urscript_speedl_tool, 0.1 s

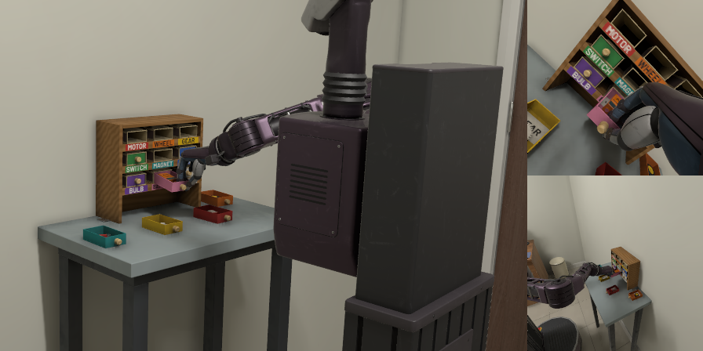R -155 363 1634, -30 92 25, -73 -39 56, 0, tips 13 34 104, 20 45 106, 5 43 105, -8 36 47, -18 35 43. Base. Camera 1297, 1 20 98, 100 -5 0

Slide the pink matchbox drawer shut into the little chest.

speedl(in_tool([-0.011, 0.018, -0.007, 0.14, 0.06, -0.08]), a=5)
rq_move(255)
set_thumb([0.000, 0.000, 0.000])
set_index([0.000, 0.000, 0.000])
set_middle([0.000, 0.000, 0.000])
set_ring([0.000, 0.000, 0.000])
set_little([0.000, 0.000, 0.000])
set_base([0.000, 0.000, 0.00])
